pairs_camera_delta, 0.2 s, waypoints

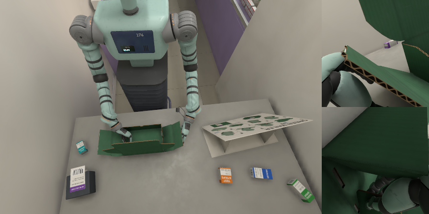R -207 227 886, -7 94 35, 99 11 -11, 0, tips 8 35 104, 17 44 104, 1 44 105. L 100 185 877, -47 68 56, -3 -65 76, 52, tips 13 -7 104, 18 -71 105, 4 -72 105. Base. Camera 1713, -4 -43 -90

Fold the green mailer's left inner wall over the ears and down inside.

R: position x=+0 y=+5 z=+11 rotation rx=+0.7 ry=-0.6 rz=+0.3 thumb thumb_x=+10 thumb_y=+35 thumb_z=-20 index index_x=-2 index_y=-20 index_z=-11 middle middle_x=+3 middle_y=-12 middle_z=-6 | L: position x=-33 y=-4 z=-11 rotation rx=-10.1 ry=+5.3 rz=+3.6 grip=+1 thumb thumb_x=+0 thumb_y=+0 thumb_z=+0 index index_x=+0 index_y=+0 index_z=+0 middle middle_x=+0 middle_y=+0 middle_z=+0 | base forward=+0 left=+0 turn_left=+0.0
